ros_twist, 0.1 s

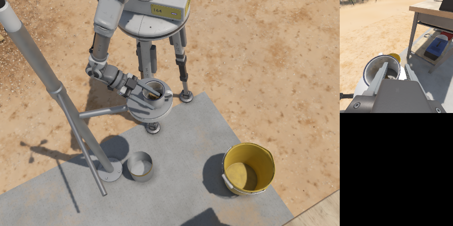R 430 141 893, 1 82 -57, 99 -9 -10, 47. Camera 958 376 1936, -42 -14 -90, -27 96 -2

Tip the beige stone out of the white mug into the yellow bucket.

twist: {linear: {x: 0.000, y: 0.000, z: 0.000}, angular: {x: 0.00, y: 0.00, z: 0.00}}
gripper: {position: 0.047}
